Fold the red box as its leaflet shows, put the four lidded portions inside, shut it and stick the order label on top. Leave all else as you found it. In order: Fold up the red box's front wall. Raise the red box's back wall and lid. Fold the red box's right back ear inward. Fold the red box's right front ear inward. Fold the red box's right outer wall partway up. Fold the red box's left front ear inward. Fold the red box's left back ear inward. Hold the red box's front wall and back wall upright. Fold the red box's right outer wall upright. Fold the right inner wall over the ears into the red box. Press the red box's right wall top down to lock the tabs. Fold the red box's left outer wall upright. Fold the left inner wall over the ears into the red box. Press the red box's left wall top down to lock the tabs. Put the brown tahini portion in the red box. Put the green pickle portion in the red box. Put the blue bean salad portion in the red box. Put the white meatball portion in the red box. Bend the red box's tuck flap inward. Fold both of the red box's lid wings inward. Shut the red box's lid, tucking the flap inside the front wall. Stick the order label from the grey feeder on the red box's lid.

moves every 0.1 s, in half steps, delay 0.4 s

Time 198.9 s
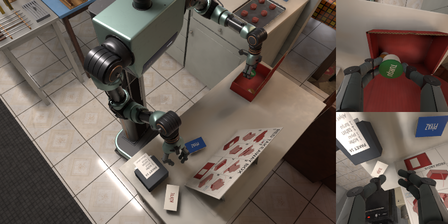C561 R517753326517595473590497544025t500478646i512521647m488521647e454741383 L619769457515598486565501576038t500527645i512473646m488472647e553714521

hold
hold
hold
hold
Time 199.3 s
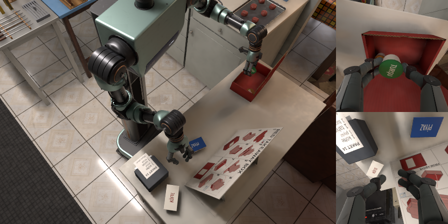C561 R518754326518595474589496545025t500478646i512521647m488521647e456741382 L619768459516598486564500577038t500527645i512473646m488472646e553715523

hold
hold
L488520497
L482544496
